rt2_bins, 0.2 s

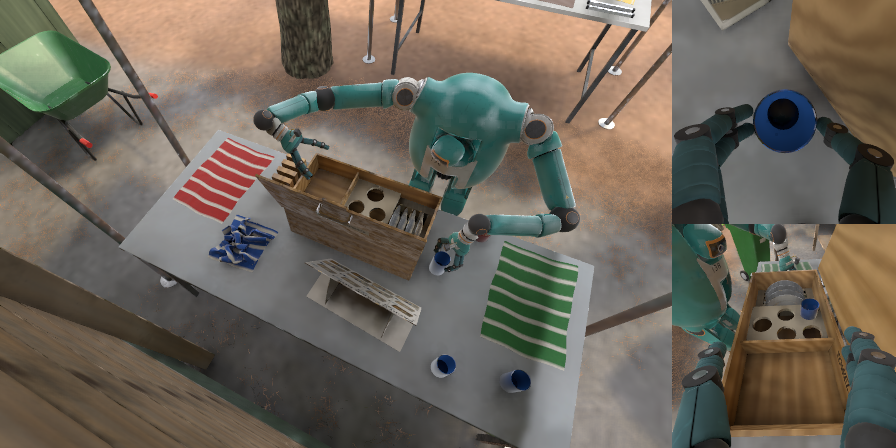R 391 -445 370, 1 85 -53, 100 0 1, 126, tips 0 -75 146, 12 74 147, -12 74 147. L 445 115 98, 27 -24 -93, -65 -76 1, 69, tips 0 45 146, 12 -42 147, -12 -41 146. Base. Camera 1111 5 1382, -43 -23 -87, -42 91 -3

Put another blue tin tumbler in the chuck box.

0 128 128 128 128 128 128 0 128 128 128 128 128 128 128 128 128 128 128 128 128 128 128 129 128 126 128 128 130 128 128 130 128 128 128 128
